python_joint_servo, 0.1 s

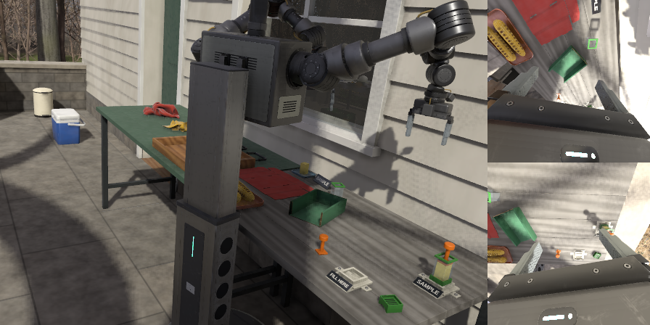R joints -15 119 8 120 -68 19 130, 368 -516 405, 0 0 -100, 0 -100 0, 110. L joints 128 -3 -122 108 -38 26 -118, 430 -32 402, -4 -14 -99, 62 -78 8, 110. Torso joints 921. Base. Camera -1098 -1022 724, 71 63 -31, 68 -72 9
right.servo_j([-0.266, 2.075, 0.145, 2.097, -1.185, 0.340, 2.271])
right.gripper.move(0.110)
left.servo_j([2.232, -0.054, -2.126, 1.882, -0.662, 0.449, -2.051])
left.gripper.move(0.110)
torso.move(0.921)
base.move(0.000, 0.000, 0.000)

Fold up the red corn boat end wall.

right.servo_j([-0.269, 2.077, 0.147, 2.097, -1.184, 0.340, 2.272])
left.servo_j([2.132, -0.010, -2.109, 1.806, -0.691, 0.419, -1.760])
